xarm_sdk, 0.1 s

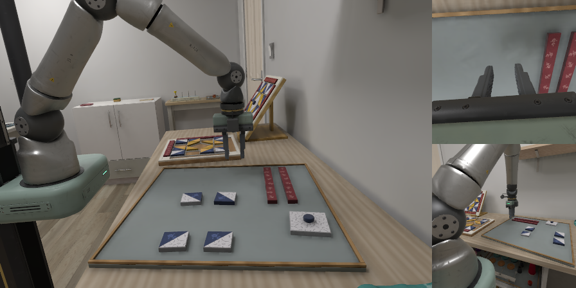R 573 4 81, -1 0 -100, 99 -11 -1, 34. Base. Camera 502 -781 337, 2 96 -27, 100 -4 -7
arm.set_servo_cartesian([573.1, 3.6, 81.1, -179.7, 0.0, 83.7])
arm.set_gripper_position(262)
base.move(0.0, 0.0, 0.0)

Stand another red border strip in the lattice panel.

arm.set_servo_cartesian([601.0, -40.3, 80.6, -180.2, 0.2, 83.1])
base.move(0.0, 0.1, 0.0)
